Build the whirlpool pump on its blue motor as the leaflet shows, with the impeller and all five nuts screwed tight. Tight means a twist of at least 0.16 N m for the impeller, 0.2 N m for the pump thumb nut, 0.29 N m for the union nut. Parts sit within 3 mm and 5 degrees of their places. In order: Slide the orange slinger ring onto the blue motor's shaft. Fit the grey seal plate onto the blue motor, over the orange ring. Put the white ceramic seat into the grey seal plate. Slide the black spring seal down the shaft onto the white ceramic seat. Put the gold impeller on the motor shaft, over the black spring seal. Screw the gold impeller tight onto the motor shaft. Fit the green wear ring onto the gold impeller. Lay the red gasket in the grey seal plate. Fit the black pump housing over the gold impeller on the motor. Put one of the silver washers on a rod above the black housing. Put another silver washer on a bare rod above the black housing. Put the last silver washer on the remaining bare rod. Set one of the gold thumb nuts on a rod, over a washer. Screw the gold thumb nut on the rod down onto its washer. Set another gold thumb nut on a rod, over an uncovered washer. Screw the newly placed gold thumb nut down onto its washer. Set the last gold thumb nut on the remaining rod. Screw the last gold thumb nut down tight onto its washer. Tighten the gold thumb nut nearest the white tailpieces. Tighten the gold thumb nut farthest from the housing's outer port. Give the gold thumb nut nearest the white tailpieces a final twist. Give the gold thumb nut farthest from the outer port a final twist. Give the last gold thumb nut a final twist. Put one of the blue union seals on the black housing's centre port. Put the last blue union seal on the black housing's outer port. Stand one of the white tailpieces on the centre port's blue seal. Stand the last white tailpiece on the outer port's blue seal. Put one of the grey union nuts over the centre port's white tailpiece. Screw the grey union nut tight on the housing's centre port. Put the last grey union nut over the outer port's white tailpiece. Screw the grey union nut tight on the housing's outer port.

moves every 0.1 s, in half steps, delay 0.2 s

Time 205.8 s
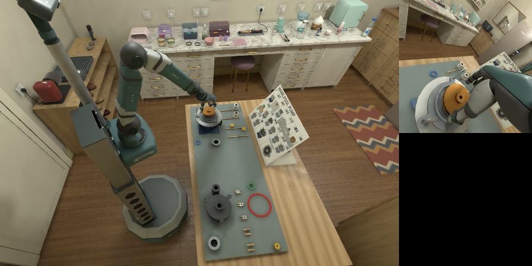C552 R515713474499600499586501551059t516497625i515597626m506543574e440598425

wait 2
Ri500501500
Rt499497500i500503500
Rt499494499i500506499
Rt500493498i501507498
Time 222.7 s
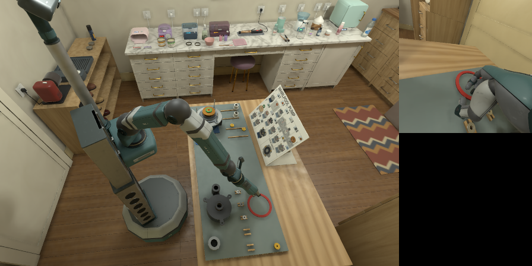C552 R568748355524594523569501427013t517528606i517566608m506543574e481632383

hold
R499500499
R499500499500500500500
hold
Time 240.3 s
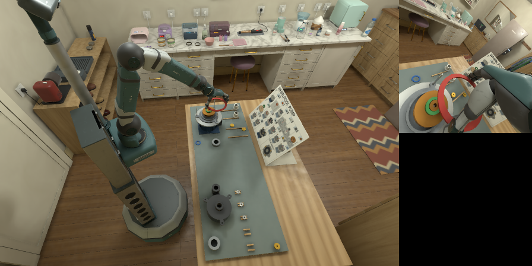C552 R526702470503600501589497546096t516480619i521613621m504613622e438597422

R482530510
R497522505
hold
hold
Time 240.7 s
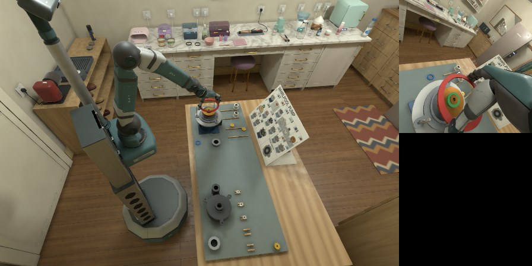C552 R515707474501600501586499551096t516480619i521613621m504613622e435597422

hold
hold
Rt498506502i501492503
hold
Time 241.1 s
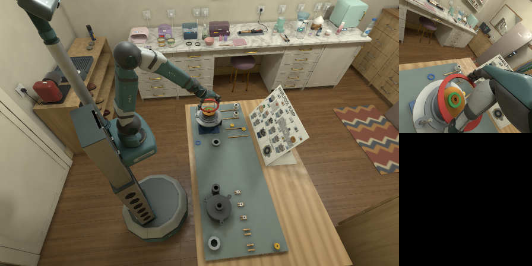C552 R515708474501600501586499551096t516480619i521613621m504613622e435597422

R500508500
R501522501
R501532501
R500536500
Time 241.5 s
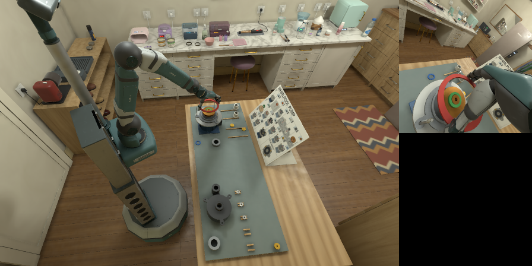C552 R515709474501600501586498551096t515480619i522612621m504613622e436597422

R500538500
R500538500
R500536500t500506502i499493503m500494502
R500534500
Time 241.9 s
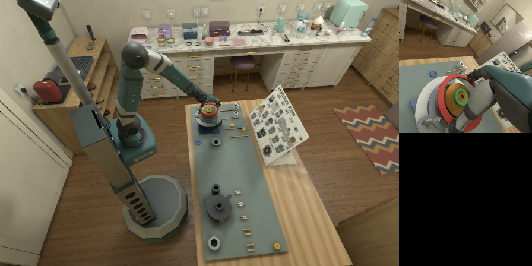C552 R516716474501600501586499551096t515480619i522612621m504613622e441599425

R499526499
R500512500500500497500
R500502500
R500500500500500500500
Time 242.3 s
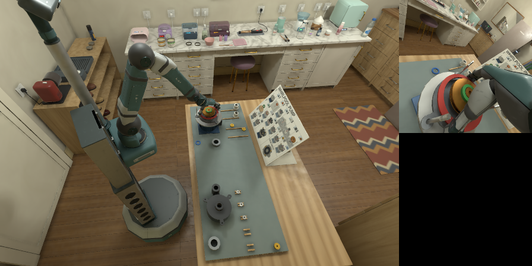C552 R515723474501600501586499551096t515480619i521612621m504613623e446601428

hold
R500498500
R500500500
R500506500
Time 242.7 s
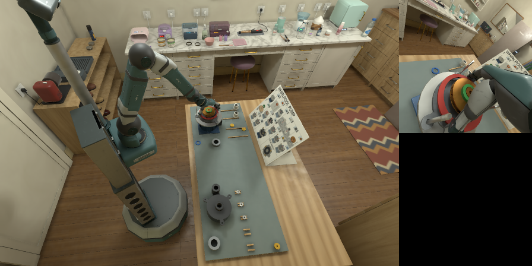C552 R516724474502600501586498551096t515480619i521612621m504613623e446601429

R500510500
R500510500
R500510500
R500510500
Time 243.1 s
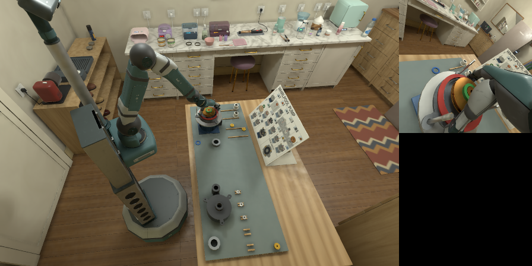C552 R516725474502600501586498551096t515480619i521612621m504613623e447602429

R500508500
R500508500
R499510499
R500510500
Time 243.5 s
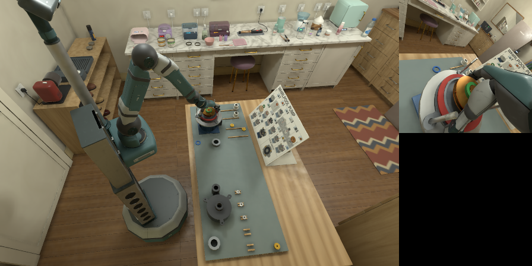C552 R516727474502600501586498551096t515480619i521612621m504613623e448603430

R500508500
hold
hold
Rt498505502i499495502m500496501
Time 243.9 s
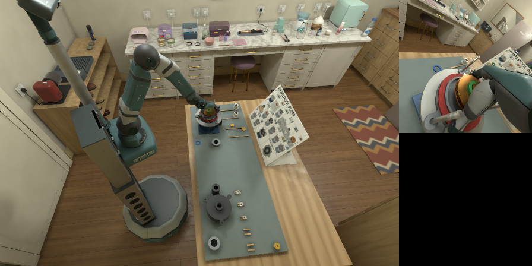C552 R516728475502600501586498551096t515480619i521613621m504613623e450603431

Rt500502501i500498501m500499501
Rt500499499i500501499m500501499
Rt499497498i500503498m500503498
Rt502495497i500504497m500504497
Rt500493495i500508493m500507494
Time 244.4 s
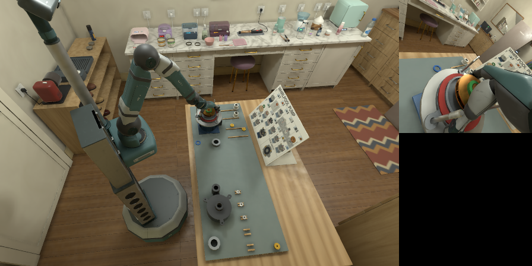C552 R515729474502600501586498551096t515479618i521614620m504614622e450603431

Rt499498498i500505496m500504496
Rt499501500i500502498
Ri500499501
hold
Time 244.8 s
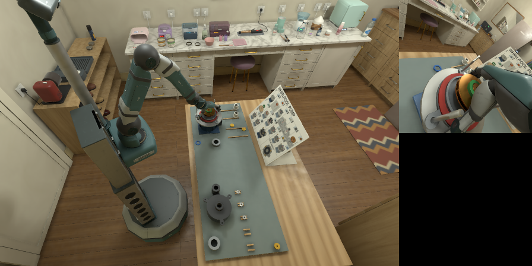C552 R515729474502600501586498551096t515472614i521620615m504620617e450603431

Ri500499501
Rm500499500
hold
R500496500
R500474500
R500446497
R498422483500502500500
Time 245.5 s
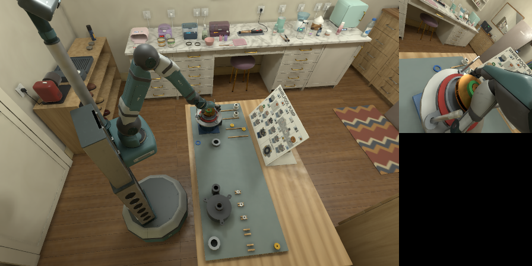C552 R515728474502600501586498551096t515475616i521619616m504619617e450603431

R498408467500506500500
R497410449499510501500
R497416433499514501500
R496420423500518503500
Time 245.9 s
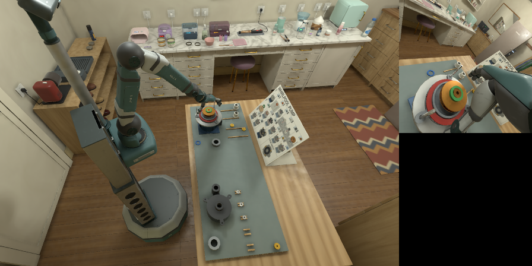C552 R515710470502600501588498548096t515475616i521619616m504619617e438597423

R496422418500520503500
R498424416499520501500
R498426416499520501500
R498426416499520501500
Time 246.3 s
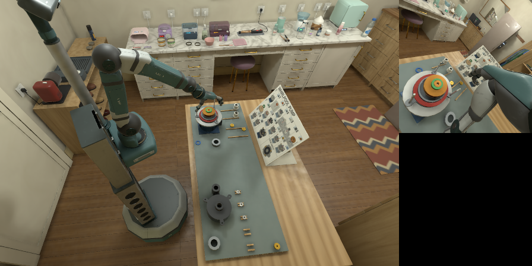C552 R514693454501600501593498536096t515475616i521619616m504619617e420594413

R499430421499518501500
R500444433499516501500
R501460451499512501500
R502478472499506501500
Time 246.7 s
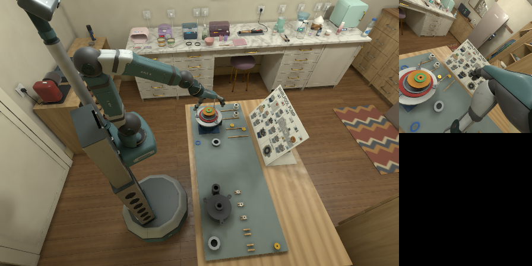C552 R513679439501600501597499524096t515475616i521619616m504619617e406594408

hold
hold
hold
hold
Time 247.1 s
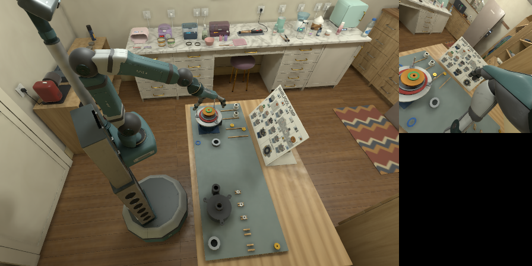C552 R513673433500600500598500518096t515475616i521619616m504619617e402595408

R500500497
R502500496
hold
R501500499500500500500
hold
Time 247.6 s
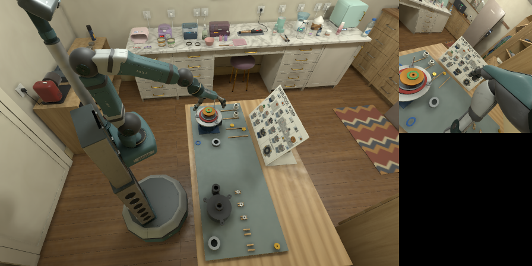C552 R513673432500600500598500518096t515475616i521619616m504619617e402595408

hold
B500500502
B500500508
B500500517
B500500526
B500500534
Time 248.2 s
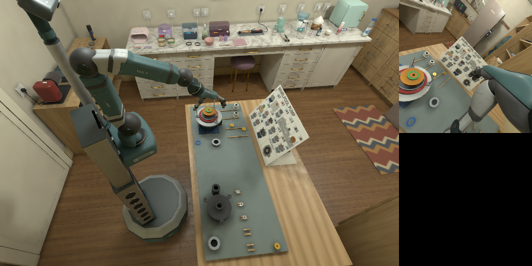C552 R513673433500600500598500519096t515475616i521619616m504619617e402595408

B500500543
R499500501 B500500550
B500500557
B500500563
